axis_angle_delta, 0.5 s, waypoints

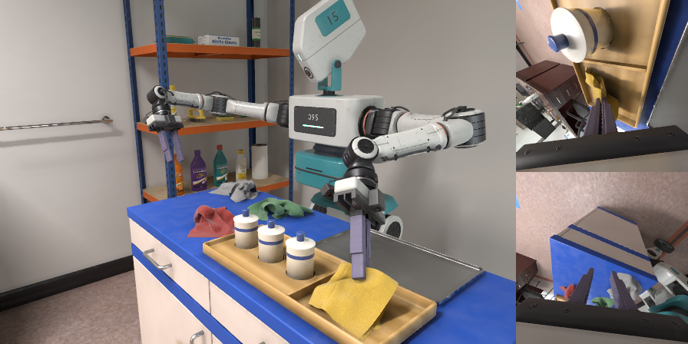R 529 -328 125, 1 50 -87, -97 -21 -13, 40. L 599 561 63, 54 46 -71, -79 -1 -61, 3. Base. Camera 1114 934 404, -59 -77 -24, -79 61 -1

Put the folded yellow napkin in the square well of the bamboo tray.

right position: 0.0 0.0 0.0
left position: -1.9 0.0 -2.0; rotation: 0.01 -1.00 0.01 2.3; gripper: 0.0
base: 0.0 0.0 0.0
